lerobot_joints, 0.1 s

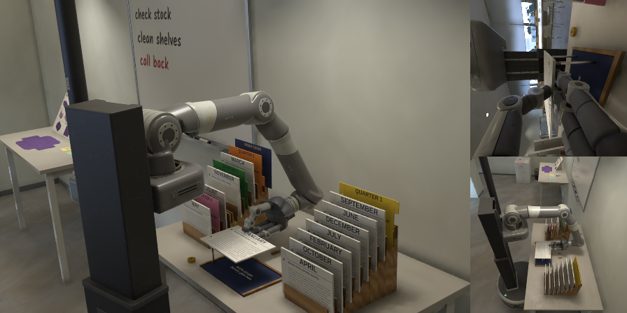R joints 4 85 -9 72 -39 132 -52, 368 -47 113, -96 21 -17, 16 -7 -98, 0, tips 0 -6 172, 30 15 189, 0 16 190, -30 17 190. Torso joints 920. Base. Camera -889 -1152 861, 71 64 -28, 66 -75 -6
{"j1.pos": 4.2, "j2.pos": 85.0, "j3.pos": -9.0, "j4.pos": 71.6, "j5.pos": -39.5, "j6.pos": 132.3, "j7.pos": -51.8, "grip.pos": 0, "thumb_x.pos": 0.0, "thumb_y.pos": -5.6, "thumb_z.pos": 172.4, "index_x.pos": 30.3, "index_y.pos": 14.8, "index_z.pos": 189.3, "middle_x.pos": 0.0, "middle_y.pos": 16.1, "middle_z.pos": 190.3, "ring_x.pos": -30.3, "ring_y.pos": 16.8, "ring_z.pos": 190.2, "t1.pos": 919.8, "forward.pos": 0.0, "left.pos": 0.0, "turn_left.pos": 0.0}

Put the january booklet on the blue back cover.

{"j1.pos": 4.4, "j2.pos": 85.8, "j3.pos": -9.0, "j4.pos": 70.4, "j5.pos": -39.9, "j6.pos": 132.9, "j7.pos": -52.0, "grip.pos": 0, "thumb_x.pos": 0.0, "thumb_y.pos": 6.6, "thumb_z.pos": 165.7, "index_x.pos": 30.3, "index_y.pos": 10.8, "index_z.pos": 188.4, "middle_x.pos": 0.0, "middle_y.pos": 10.8, "middle_z.pos": 189.3, "ring_x.pos": -30.3, "ring_y.pos": 10.7, "ring_z.pos": 188.8, "t1.pos": 919.9, "forward.pos": 0.0, "left.pos": 0.0, "turn_left.pos": 0.0}
